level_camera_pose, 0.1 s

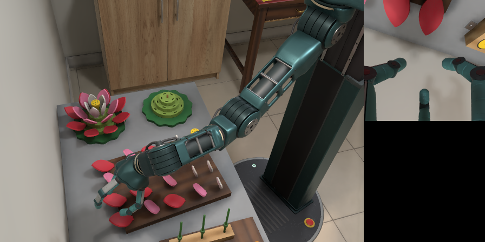R -161 891 517, -55 78 -29, 22 -20 -95, 66, tips 0 -42 153, 36 21 153, -36 21 153. Base. Camera 1057, 2 74 68, 100 -3 0
R460723379445578471522480405066t500500500i500500500m500500500 B500500500

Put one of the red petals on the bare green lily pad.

R460728379445578471522480405066
